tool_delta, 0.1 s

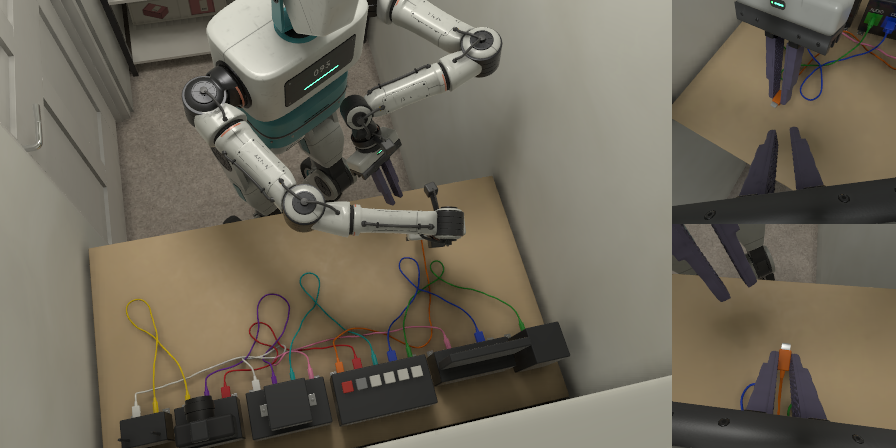R 288 1371 535, -3 95 30, 99 -1 12, 16. L 213 1313 605, 42 82 -39, -68 0 -73, 18. Base. Camera 2255, 5 93 37, 100 -5 0

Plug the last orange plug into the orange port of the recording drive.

R503466489493501524484 L500500500500500500500
